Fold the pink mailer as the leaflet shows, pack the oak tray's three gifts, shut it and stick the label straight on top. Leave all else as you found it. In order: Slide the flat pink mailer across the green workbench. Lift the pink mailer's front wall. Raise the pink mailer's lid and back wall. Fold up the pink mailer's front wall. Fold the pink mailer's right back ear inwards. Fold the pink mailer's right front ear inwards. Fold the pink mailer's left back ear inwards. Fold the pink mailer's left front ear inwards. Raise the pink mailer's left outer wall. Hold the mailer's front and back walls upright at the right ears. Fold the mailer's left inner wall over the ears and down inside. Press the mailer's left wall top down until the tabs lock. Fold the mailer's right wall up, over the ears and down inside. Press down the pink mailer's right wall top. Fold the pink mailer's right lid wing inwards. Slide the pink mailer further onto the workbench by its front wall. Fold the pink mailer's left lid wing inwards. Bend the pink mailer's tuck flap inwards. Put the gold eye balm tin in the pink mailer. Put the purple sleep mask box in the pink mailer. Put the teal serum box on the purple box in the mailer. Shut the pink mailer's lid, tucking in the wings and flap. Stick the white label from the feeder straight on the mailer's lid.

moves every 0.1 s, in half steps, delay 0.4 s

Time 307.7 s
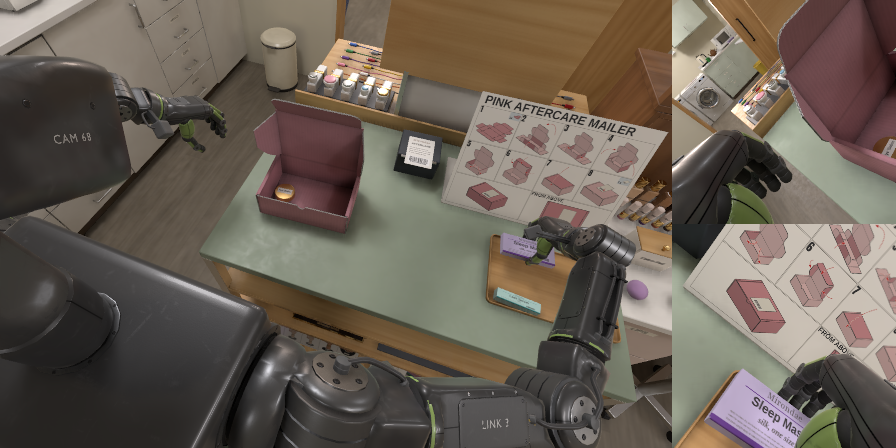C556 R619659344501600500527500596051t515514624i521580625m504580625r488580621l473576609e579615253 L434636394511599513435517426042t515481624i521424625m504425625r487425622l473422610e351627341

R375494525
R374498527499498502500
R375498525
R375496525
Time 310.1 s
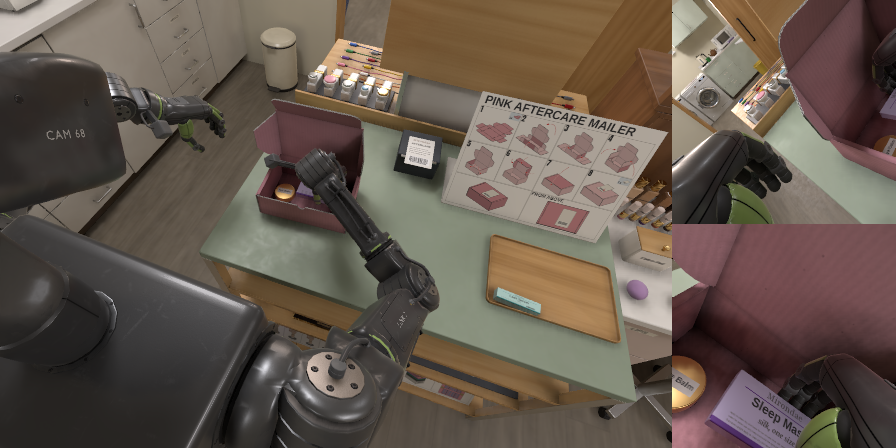C556 R499671385500600499524501597051t514514624i521580625m504580625r488580621l473576609e541639302 L433636395511599513435517426042t515481624i521424625m504425625r487425622l473422610e351627341

hold
hold
hold
R504498498
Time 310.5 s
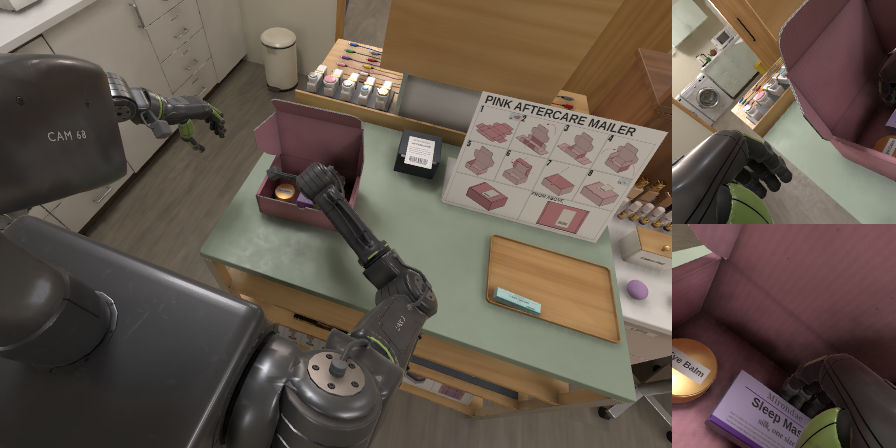C556 R499677385500600500524500597051t514514624i521580625m504580625r488580621l473576609e541641301 L433636395512599513435517426042t515481624i521424625m504425625r487425622l473422610e351627341

R505500496
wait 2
Rt502515498r500498500
hold
Rt501508499i500496500m500497500r500499500
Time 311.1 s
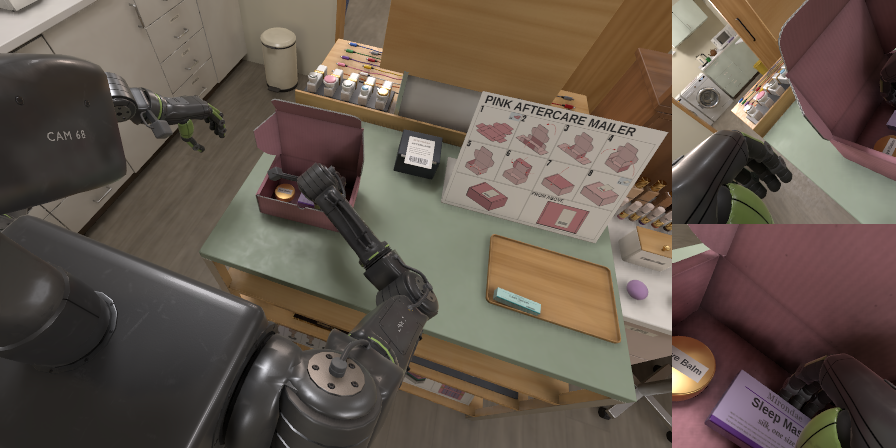C556 R500677385500600500524500597051t514514624i521580625m504580625r488580621l473576609e541641301 L433636395511599513435517426042t515481624i521424625m504425625r487425622l473422610e351627341

Rt499501500i500499500m500499500r500501500
Rt499498500i500502500m500502500r500502500l500502500
Rt499496500i500504500m500504500r500504500l500505500
Rt500493500i500507500m500507500r500506500l500511500
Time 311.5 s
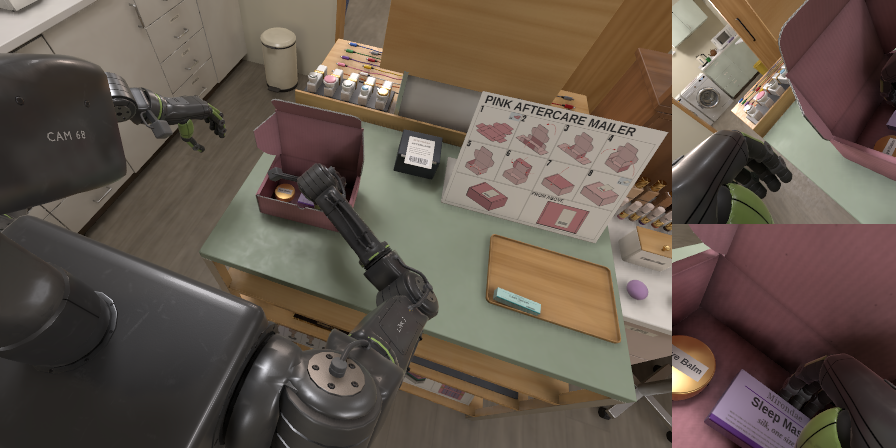C556 R500677385500600500524500597051t515514624i521580625m504580626r487580621l473576609e541641301 L433636395512599513435517426042t515481624i521424625m504425625r487425622l473422610e351627341

Ri500505500m500505500l501508500
Rt500497500i500502500
Rl500502500
Rt500501500l499502500
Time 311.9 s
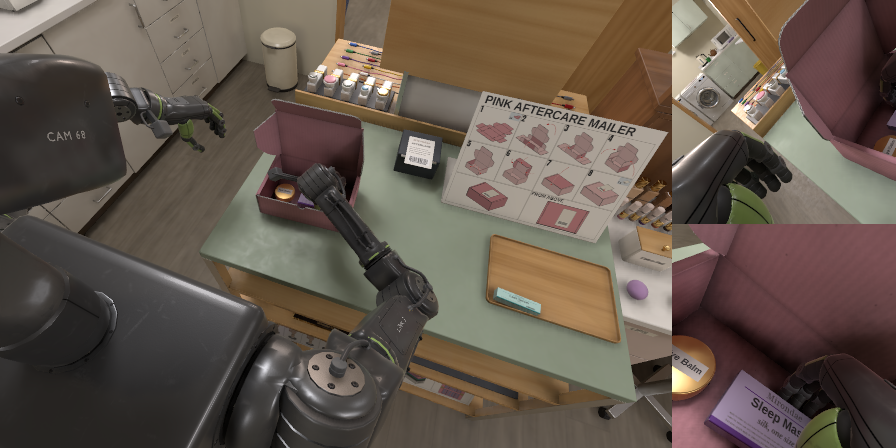C556 R500677385500600500524500597060t514509624i521585625m504584626r487584621l472583610e541641301 L433636395512599513435517426042t515481624i521424625m504425625r487425622l473422610e351627341

Rl499502500
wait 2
R502458494t500505500i500494500m500495500r500495500l500496500
R501416487
R506398471t500505500i500495500m500495500r500495500l500497500
R513404454i500499500m500499499l500498500
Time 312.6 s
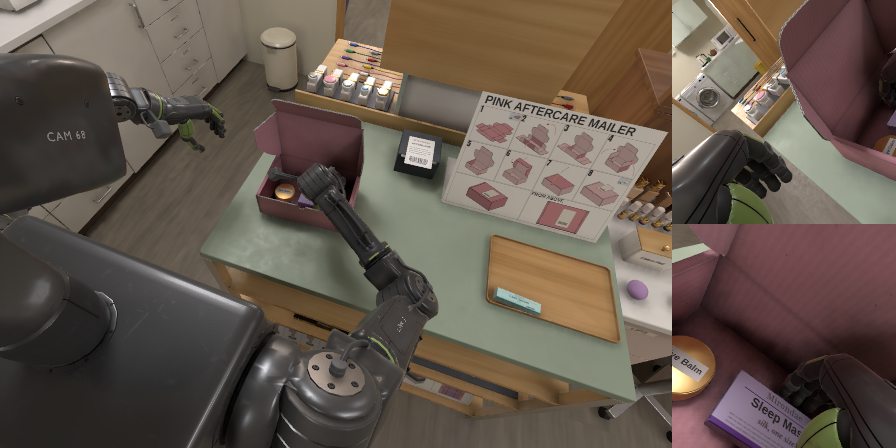C556 R500677385500600500524500597065t515507624i521587625m504587626r487587621l472589609e541641301 L433636395512599513435517426042t515481624i521424625m504425625r487425622l473422610e351627341

R531418437t501508500i500496500m500498500l500498500
R550440425t500502500i500498500m500499500e558480464
R577466426t500506500i500496500m500497500
R599484433t500497500i500502500m500499500
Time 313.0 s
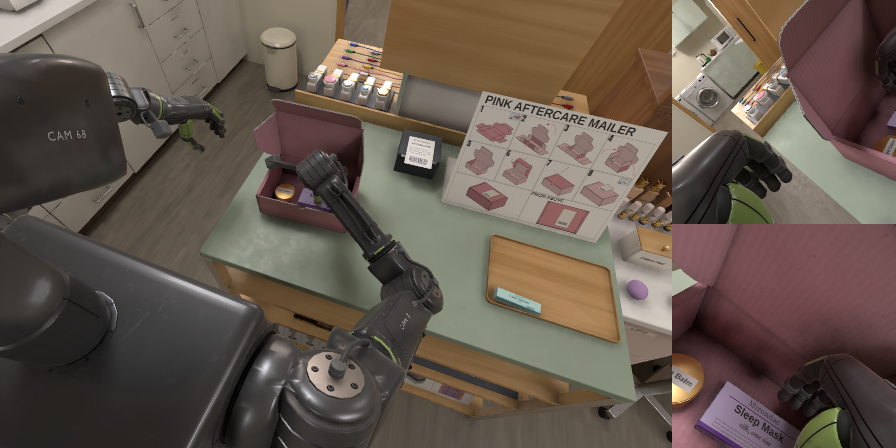C556 R501661381500600500524500597054t515512624i521581625m504582626r487581621l472585609e545636302 L433636395512599513435517426042t515481624i521424625m504425625r487425622l473422610e351627341

R613496441i500502500
R617502449500502500500m500501500
R616506450
R616510448500504500500
